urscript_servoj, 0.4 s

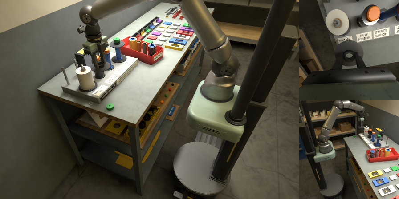R joints -17 32 4 81 -2 68 28, 584 192 1064, 0 0 -100, -12 -99 0, 36. Torso joints 536. Base. Camera 24 815 1546, 32 -67 -67, -91 -42 -1
servoj([-0.2969, 0.5503, 0.0636, 1.4152, -0.0374, 1.1810, 0.4887])
rq_move(171)
set_torso([0.536])
set_base([0.000, 0.000, 0.0000])

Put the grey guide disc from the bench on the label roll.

servoj([-0.2910, 0.7914, 0.0562, 0.9639, -0.0427, 1.3878, 0.4624])
rq_move(193)
set_base([0.000, 0.000, 0.0002])
